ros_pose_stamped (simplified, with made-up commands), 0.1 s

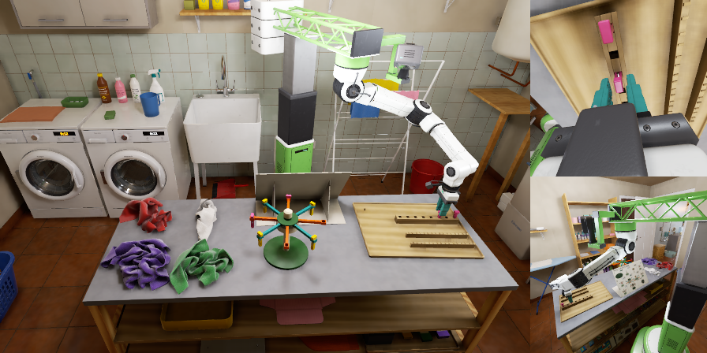R 760 284 76, 0 0 -100, 89 -46 0, 26. Base. Camera 1481 -978 1074, -74 37 -56, 44 90 0
pose: {position: {x: 0.7603, y: 0.2844, z: 0.0757}, orientation: {x: 0.854, y: 0.520, z: 0.001, w: 0.000}}
gripper: {position: 0.0259}
base: {forward: 0.0000, left: 0.0000, turn_left: 0.000}

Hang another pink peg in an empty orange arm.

pose: {position: {x: 0.7602, y: 0.2843, z: 0.0759}, orientation: {x: 0.854, y: 0.520, z: 0.002, w: 0.001}}
gripper: {position: 0.0000}
